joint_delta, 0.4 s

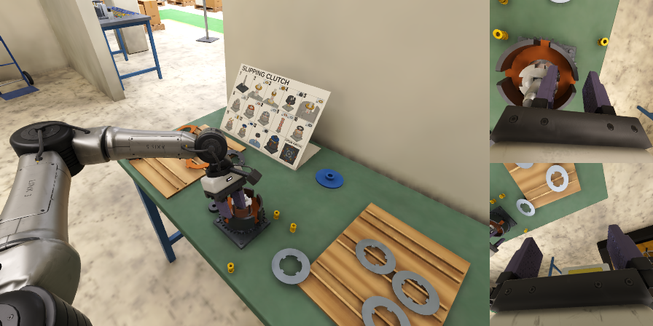R joints 129 7 -104 66 -52 99 -123, 534 1 437, 0 0 -100, 0 -100 0, 94. L joints 92 91 -97 117 -70 72 -55, 378 424 125, 5 -42 -91, -97 -23 5, 38. Torso joints 305. Base. Camera 204 72 613, 39 65 -65, 86 -52 0

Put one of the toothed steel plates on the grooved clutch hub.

L506504509504504512505499
